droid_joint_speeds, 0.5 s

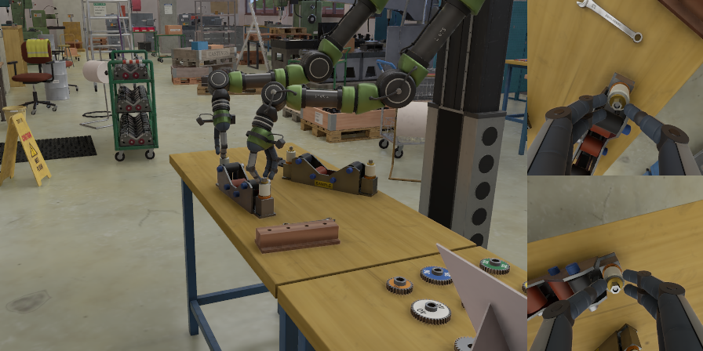R joints 12 33 55 34 -90 85, 652 -297 124, -2 -11 -99, -14 -98 11, 22, tips 0 -20 145, 12 19 146, -12 19 147. L joints -25 26 66 -26 -71 -126, 615 5 123, -11 -5 -99, 90 42 -12, 23, tips 0 21 145, 12 -19 147, -12 -19 146. Torso joints 839. Base. Camera 1147 1385 595, -34 -89 -30, -93 36 0

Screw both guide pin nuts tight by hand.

[0.01, 0.00, 0.00, 0.02, -0.02, -0.02, 0.83, 0.000, 0.000, 0.000, 0.000, 0.000, 0.000, 0.000, 0.000, 0.000, -0.03, 0.06, -0.09, -0.17, -0.18, 0.43, 0.82, 0.000, 0.000, 0.000, 0.000, 0.000, 0.000, 0.000, 0.000, 0.000, 0.000, 0.000, 0.000, 0.000]
